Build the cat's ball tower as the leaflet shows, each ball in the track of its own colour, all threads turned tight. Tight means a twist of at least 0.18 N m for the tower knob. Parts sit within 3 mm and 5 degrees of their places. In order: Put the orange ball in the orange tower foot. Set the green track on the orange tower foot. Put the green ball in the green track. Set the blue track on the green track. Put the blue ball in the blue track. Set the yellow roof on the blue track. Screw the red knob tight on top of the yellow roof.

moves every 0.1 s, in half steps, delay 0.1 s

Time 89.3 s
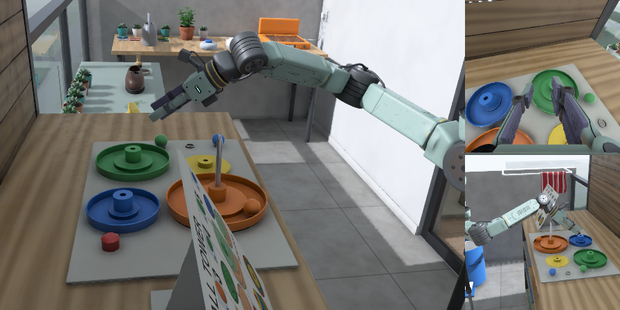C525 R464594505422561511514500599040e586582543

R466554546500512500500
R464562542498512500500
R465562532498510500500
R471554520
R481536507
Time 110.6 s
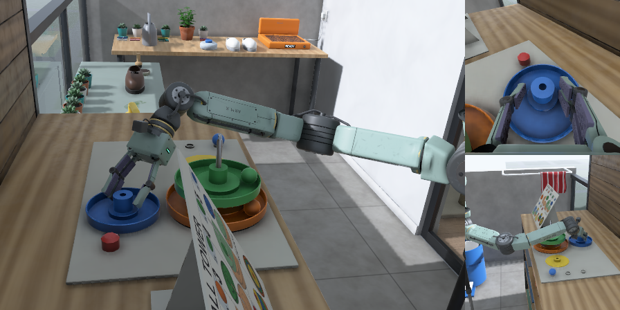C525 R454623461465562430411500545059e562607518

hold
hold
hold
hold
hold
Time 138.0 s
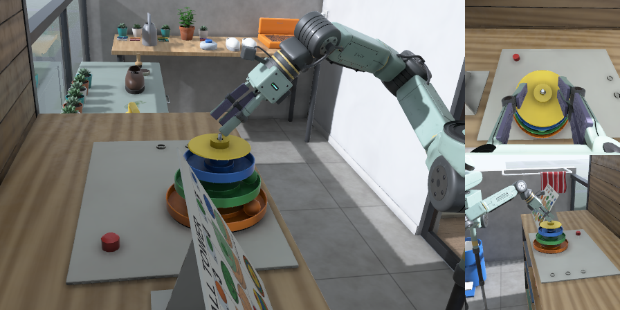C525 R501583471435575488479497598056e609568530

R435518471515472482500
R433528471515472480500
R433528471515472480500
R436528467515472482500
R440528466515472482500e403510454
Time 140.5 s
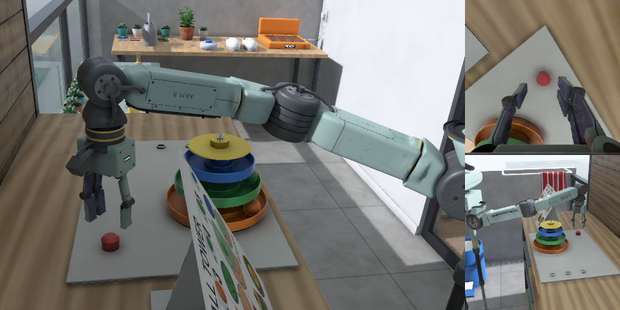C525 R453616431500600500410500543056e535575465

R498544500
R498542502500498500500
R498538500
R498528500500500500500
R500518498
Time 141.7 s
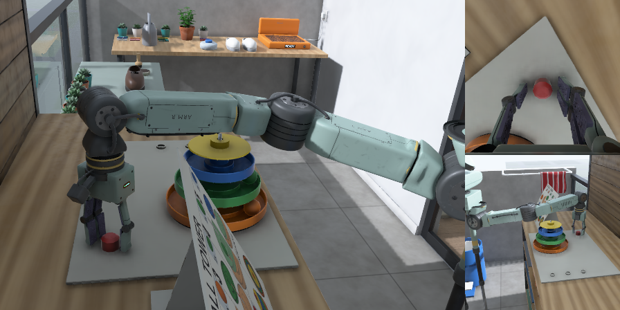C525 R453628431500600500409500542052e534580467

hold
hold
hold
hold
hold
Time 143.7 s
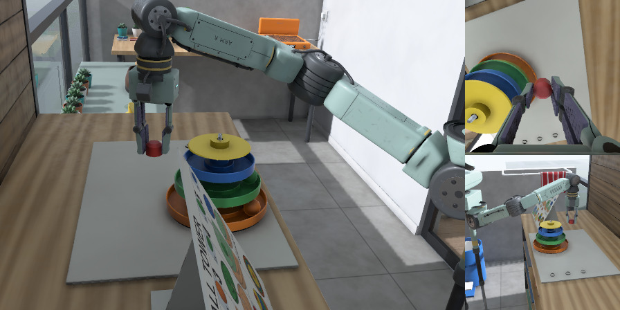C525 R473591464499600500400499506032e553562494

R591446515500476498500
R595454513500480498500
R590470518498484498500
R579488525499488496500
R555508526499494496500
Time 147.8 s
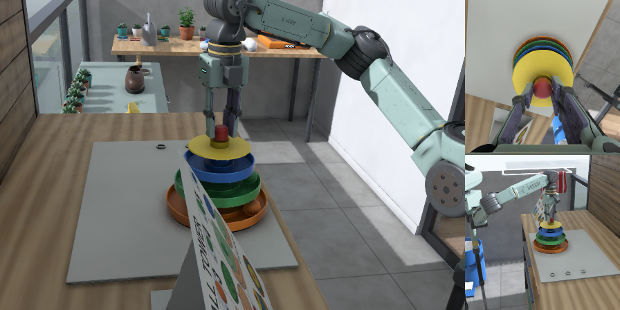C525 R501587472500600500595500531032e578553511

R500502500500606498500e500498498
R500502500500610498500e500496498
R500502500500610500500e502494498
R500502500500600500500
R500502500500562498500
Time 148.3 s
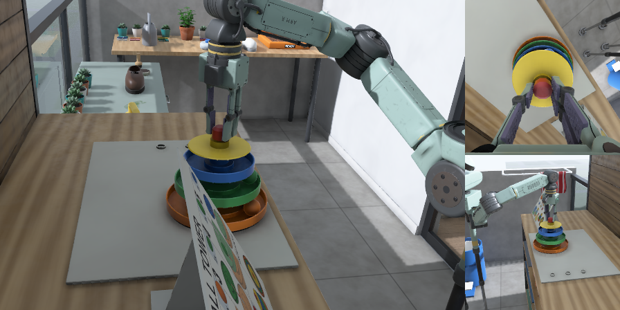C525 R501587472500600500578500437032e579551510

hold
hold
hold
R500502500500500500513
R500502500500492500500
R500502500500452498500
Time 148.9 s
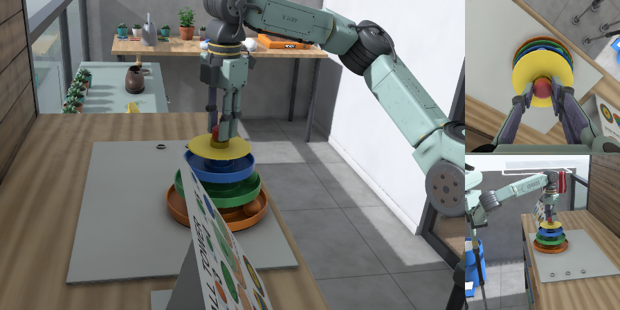C525 R501587472500600500571501430033e579551510

R500500500500412498500
R500500500498394500500e480540513
R500500500498390500500
R500500500500390500500
R500500498500390500500
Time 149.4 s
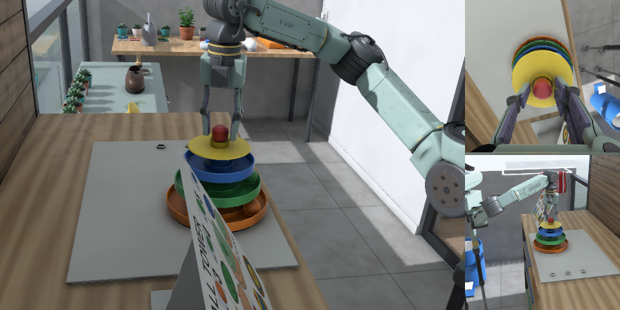C525 R501587472500600500600500507045e574560513

R500500500500392500500
R500500500500390500500e494510501
R500500500500390500500e500500500
R500500500500388500500e504494501
R500500500500390500500
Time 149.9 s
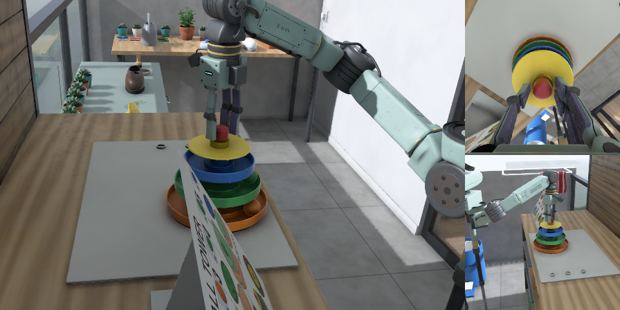C525 R501587472500600500545500589045e573562513

R500500500500392500500e502498500
R500502500500392500500
R500500500500390500500e506494499
R498500500500390500500
R500498500500390500500e502498500
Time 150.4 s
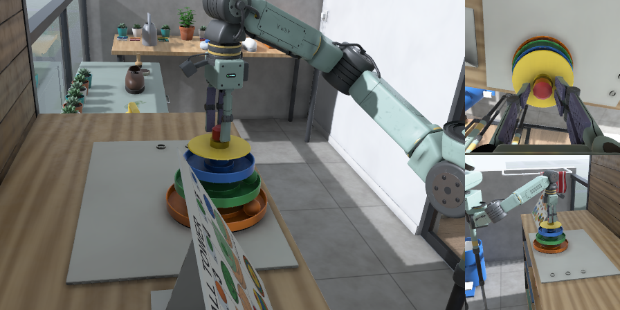C525 R501587472500600500447500585045e572563513

R500500500498392500500e502498500
R500500500500394500500e504496501
R500500500500392500500e502498500
R500500500500392500500e498504502
R500500500500392500500e500500500
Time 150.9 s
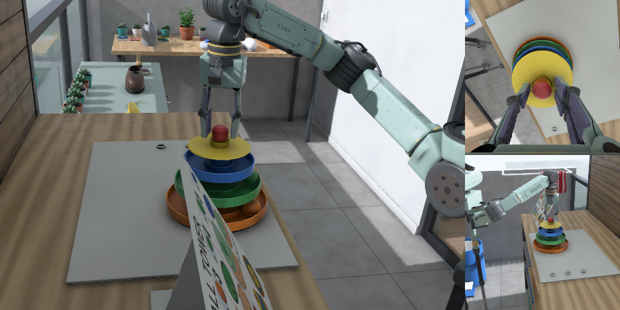C525 R501587472500600500400500498045e572563513

R500500500500390500500
R500500500500390500500e502498500
R500502500500392500500e500498500
R500500500500390500500e504492499
R500500500500392500500
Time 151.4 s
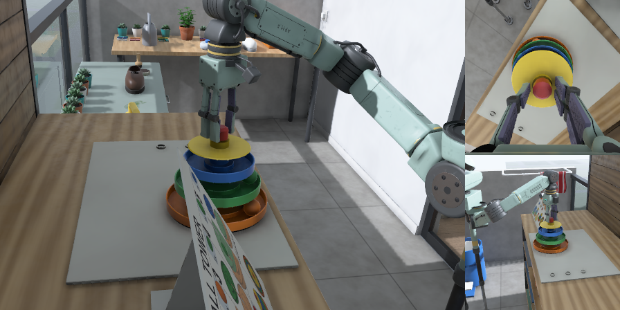C525 R501587472500600500450500414045e573562513

R500500500500390500500e490516501
R500500500500398500500
R500500500500438500500
R500500500500478500500
hold
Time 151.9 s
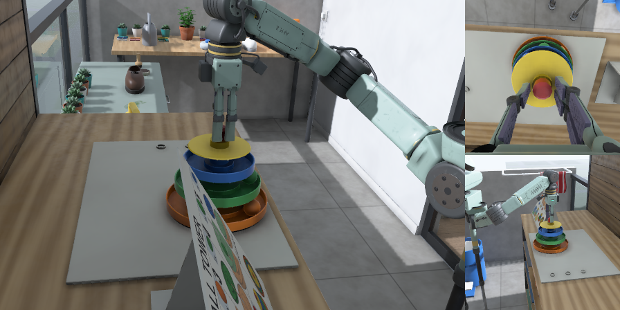C525 R501587472500600500526500404045e570566514

hold
R500500500500500500482
hold
R500500500500506500500
R500500500500518500500
R500500500500552500500
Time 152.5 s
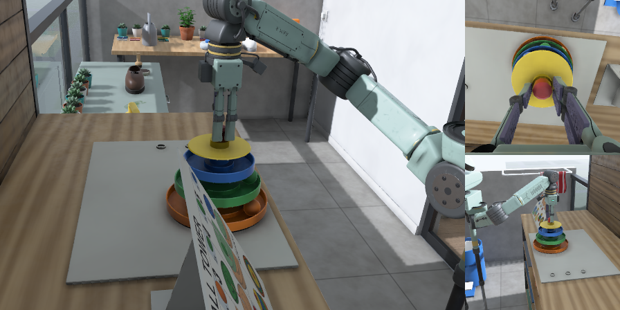C525 R501587472500600500523500403033e571566514

R500500500500588500500
R500500500500606500500
R500500500500608500493
R500500500500604500500e519464493
R500500500500606500500
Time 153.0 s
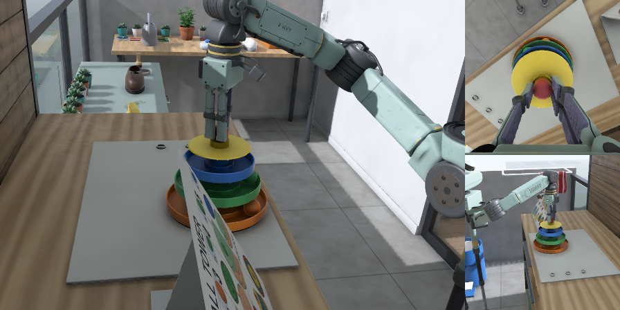C525 R501587472500600500443500418032e575558513

R500500500500606500500
R500500500500606500500e509480493
R500500500500608500500e505492497
R500500500500606500500e496506501
R500500500500604500500
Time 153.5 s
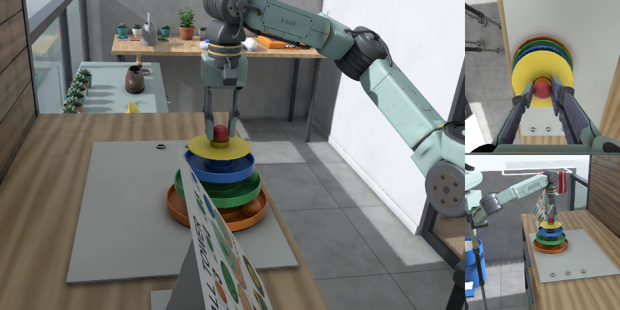C525 R501587472500600500400500504032e577554512

R500500500500606500500e498500500
R500500500500608500500
R500500500500606500500e498504502
R500500500500606500500
R500500500500606500500e498502500
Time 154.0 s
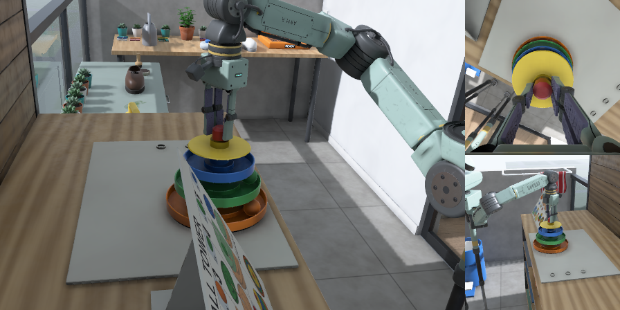C525 R501587472500600500449500586032e578553511

R500500500500606500500e496506501
R500500500500606500500e496506501
R500500500500608500500e500498500
R500500500500608500500e498502500
R500500500500608500500e502498498
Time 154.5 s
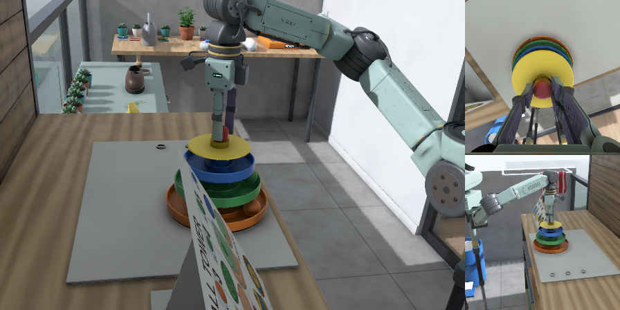C525 R501587472500600500545500589032e577554511

R500500500500604500500e500500500
R500500500500604500500e502496500
R500500500500606500500e500500500
R500500500500608500500e498506502
R500500500500608500504e500504502
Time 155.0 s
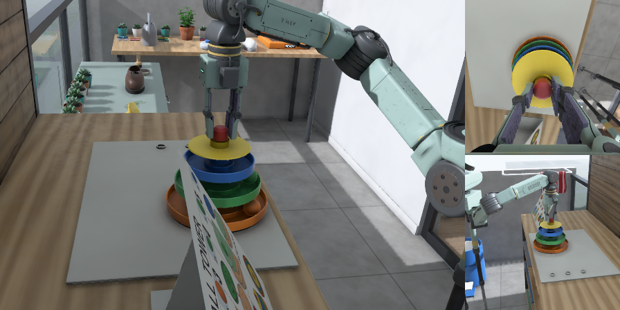C525 R501587472500600500599500512032e577554511

R500500500500608500500
R500500500500598500500
R500500500500564500500
R500500500500522500500
hold
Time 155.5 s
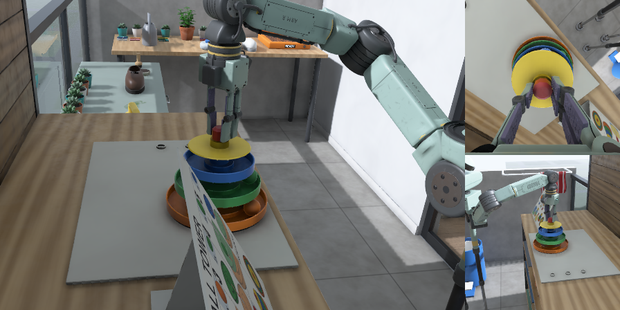C525 R501587472500600500579500438032e580550510

hold
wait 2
R500500500500500500513
R500500500500492500500
R500500500500454500500
R500500500500414500500
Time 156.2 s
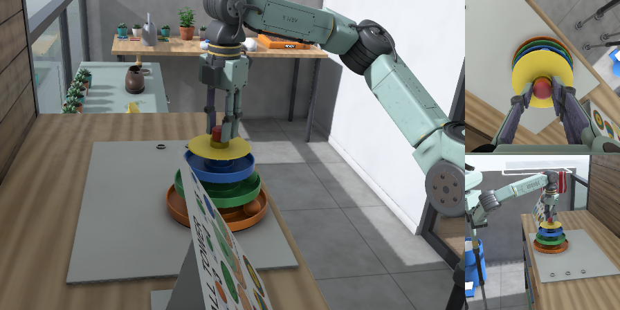C525 R501587472500600500586500450042e579551510

R500502500500396500500e480538513
R500500500500394500500
R500500500500392500500
R500500500500392500500
R500502500500392500500
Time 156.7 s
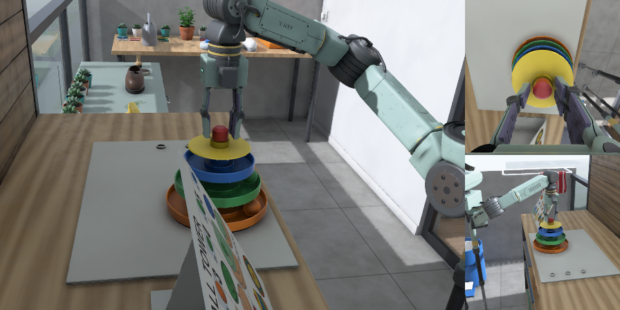C525 R501587472500600500590500544045e574560513

R500500500500392500500e494514503
R500500500500392500500
R500500500500394500500e500500500
R500502500500394500500e502498500
R500500500500394500500e500502500
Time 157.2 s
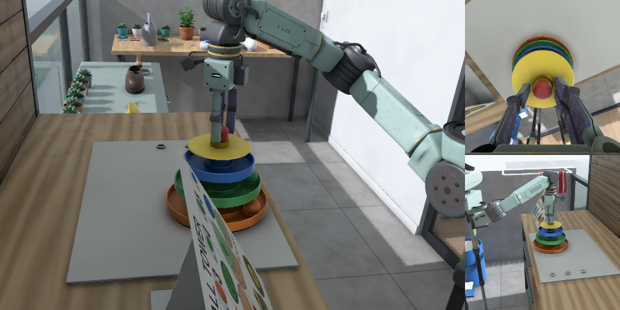C525 R501588472500600500510500599045e573563514

R500498500500392500500e500496498
R500500500500392500500e500498500
R500500500500392500500e504496501
R500500500500392500500
R500500500500394500500e502498500
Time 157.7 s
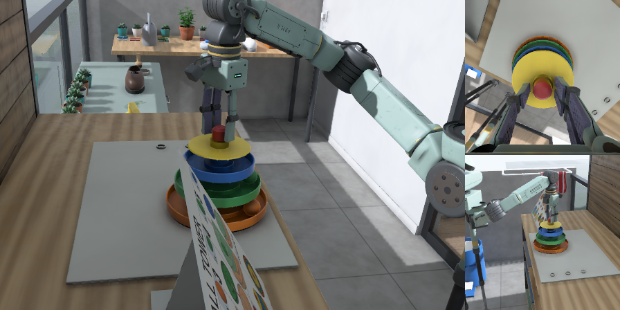C525 R501587472500600500421500562045e572563514

R500500500500394500500
R500500500500396500500e502498500
R500502500500394500500e502498500
R500500500500392500500e504494499
R500498500500394500500e502500500
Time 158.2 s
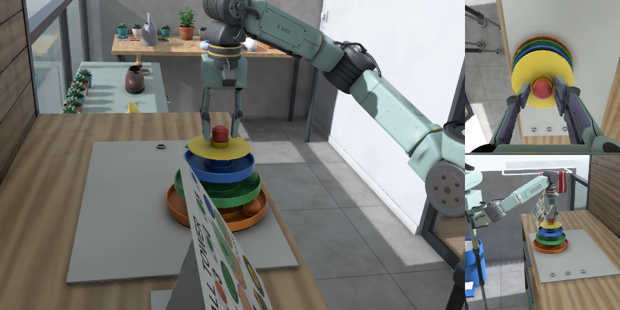C525 R501588472500600500406500466045e573562514

R500500500500394500500e498502500
R500500500500392500500e500498500
R500500500500392500500
R500500500500400500500e502496498
R498502500500438500500
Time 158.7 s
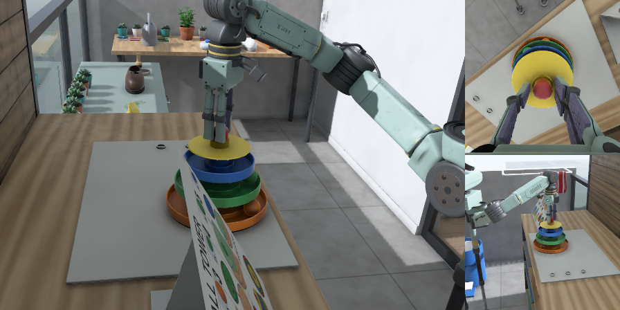C525 R501588472500600500477500403045e573563514

hold
Re502494500
hold
R502500500500500500500
R502500500500500500482
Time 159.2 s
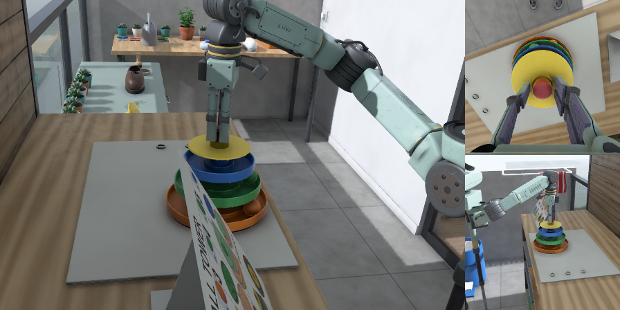C525 R501588472500600500486500401045e573562514

hold
R500500500500502500500
R500500500500506500500
R500500500500516500500
R500500500500552500500
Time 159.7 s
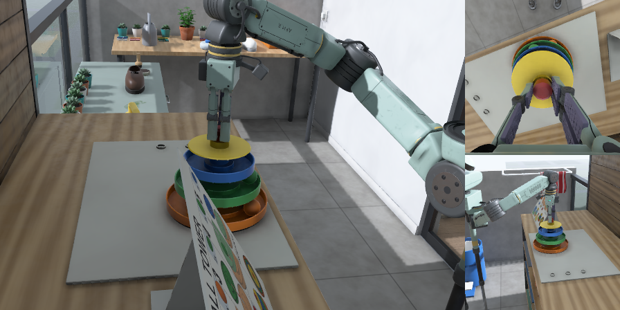C525 R501588472500600500480500402032e574561513

R500500500500588500492
R500500500500604500500
R500500500500606500500e520464489
R500500500500606500500e513476492
R500500500500606500500e505490497
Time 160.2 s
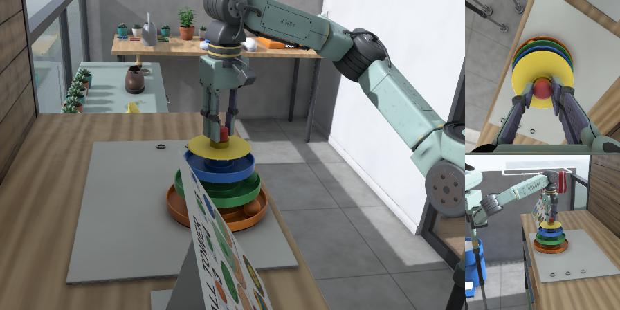C525 R501588472500600500410500456032e578554511

R500500500500608500500e498506502
R500500502500608500500
R500500502500606500500e498504502
R500500502500608500500
R500500502500608500500e500502502
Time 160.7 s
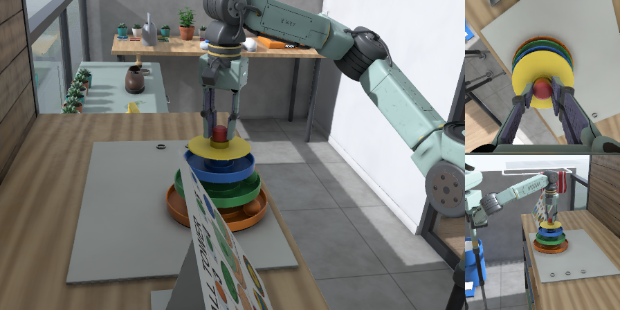C525 R501588472500600500415500552032e578554511

R500500502500608500500e498504502
R500500502500608500500e498506502
R500500502500606500500e500500500
R500500500500606500500e500502500
R502500500500608500500e502496498
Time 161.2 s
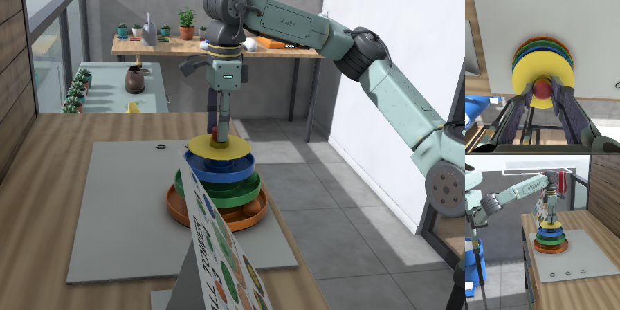C525 R501588472500600500498500600032e577554512

R502500500500606500500e500500500
R502500500500608500500e502496500
R502500500500606500500e500500500
R502500500500608500500e502498500
R502500500500606500500e500500500
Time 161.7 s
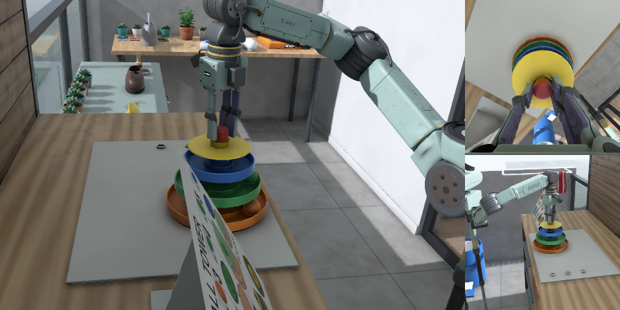C525 R501588472500600500583500556032e578554511

R502500500500608500500e498504502
R502500500500606500500e498502500
R502500500500606500500e504492499
R500500500500606500500e502496498
R500500500500600500500
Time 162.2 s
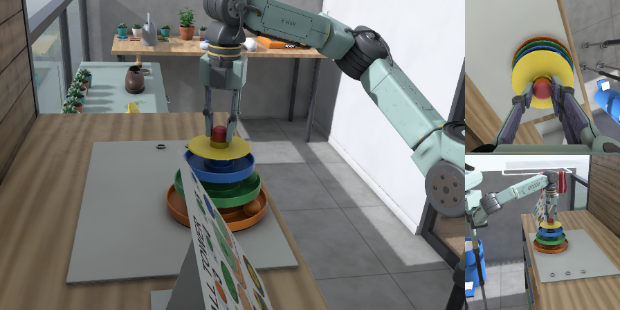C525 R501588472500600500592500460032e578553511

R500500500500562500500
R500500500500522500500
hold
hold
R500500500500500500513
R500500500500492500500
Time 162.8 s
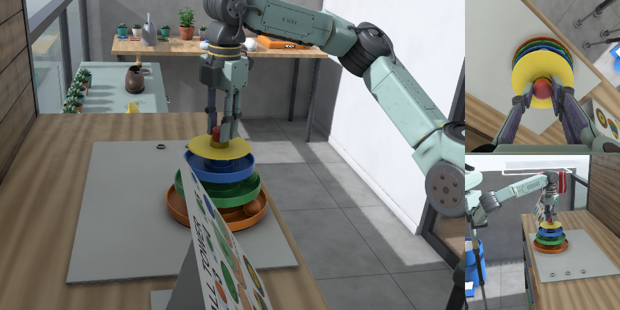C525 R501588472500600500577500436032e579551510

R500500500500454500500
R500500498500414500500e484534514
R500500498500398500500
R500502500500394500500
R500502500500392500500
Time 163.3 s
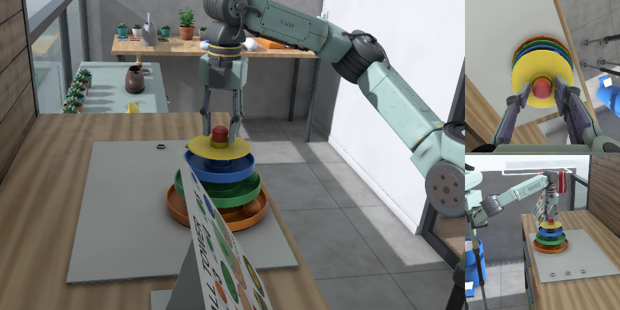C525 R501588472500600500600500494045e575559513

R500500500500394500500
R500500500500394500500e490516503
R500500500500394500500e496504499
R500500500500392500500
R500500500500392500500e500500500
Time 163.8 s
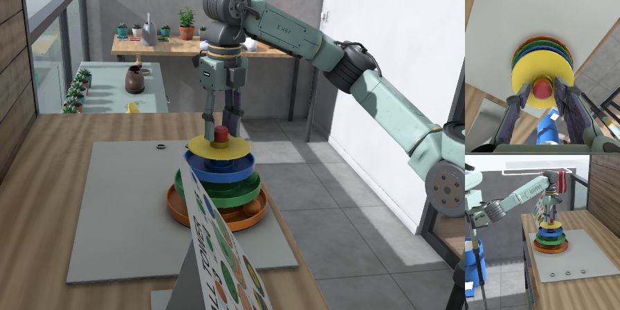C525 R501588472500600500558500581045e572564514

R500500500500394500500e502494498
R500498500500392500500e504492499
R500500500500392500500
R500500500500394500500e502498500
R500502500500392500500
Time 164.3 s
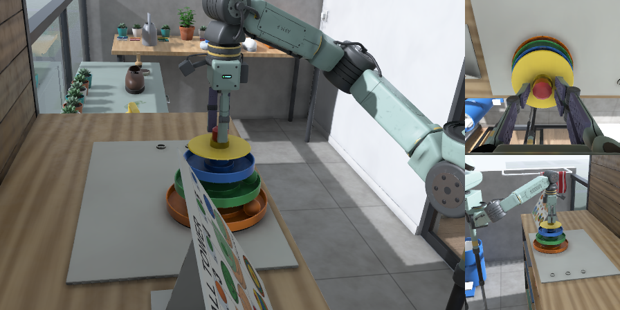C525 R501588472500600500463500593045e573563514

R500500500500394500500e502498500
R500500500500394500500e502496500
R500500500500392500500e504494499
R500500500500392500500e502498500
R500500500500392500500e498504500
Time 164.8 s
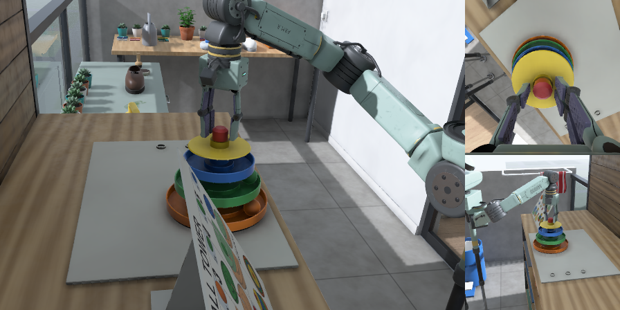C525 R501588472500600500402500518045e573562514

R500498500500392500500e502498500
R500500500500390500500
R500500500500394500500e502498500
R500502500500396500500
R500500500500392500500e500498500
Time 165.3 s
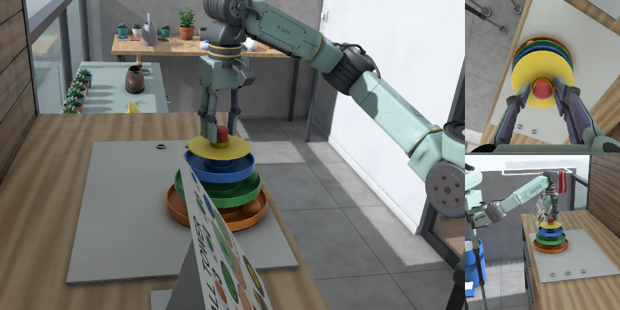C525 R501588472500600500432500427045e572563514

R500500500500400500500e502494498
R500500500500438500500
R500500500
hold
hold
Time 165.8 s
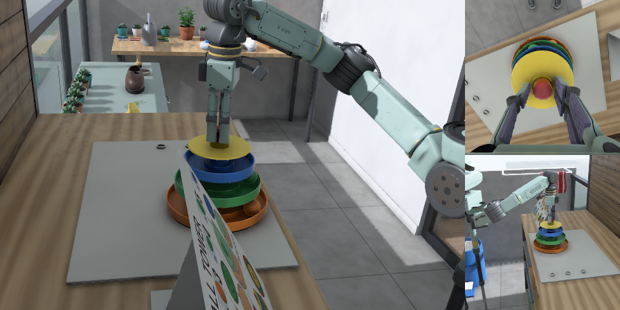C525 R501588472500600500483500401045e573563514

R500500500500500500479
R500500500500502500500
R500500500500506500500
R500500500500516500500
R500500500500548500500
R500500500500582500500
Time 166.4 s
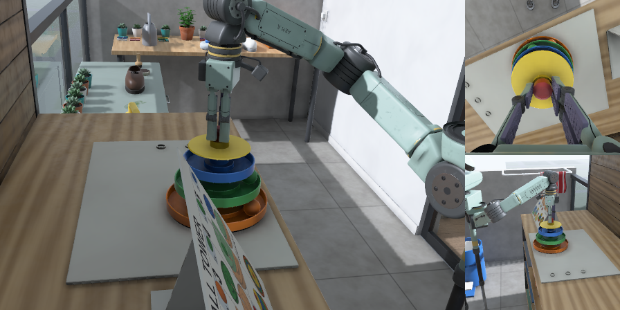C525 R501588472500600500473500404032e573562513

R500500500500596500500
R500500500500600500500e519462491
R500500500500600500490
R500500500500598500500e509482495
R500500500500602500500e502494498
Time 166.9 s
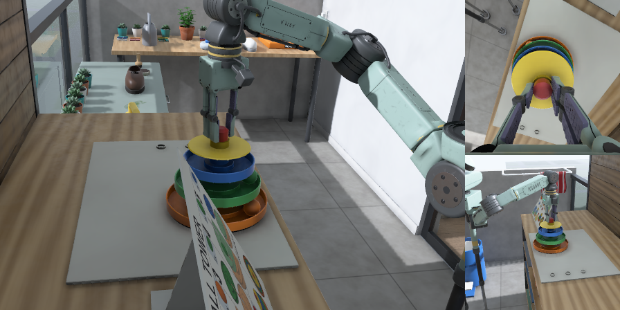C525 R501588472500600500408500461032e577554512

R500500500500600500500e498502500
R500500500500602500500e498500500
R500500500500600500500e498502500
R500500500500600500500e500500500
R500500500500598500500e498502500
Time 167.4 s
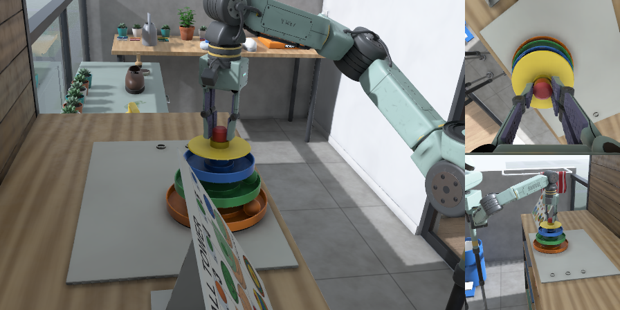C525 R501588472500600500415500552032e577554512

R500500500500598500500e500500500
R500500500500600500500e503492496
R500500500500600500500e500498500
R500500500500600500500e500500500
R500500500500598500500e498502500
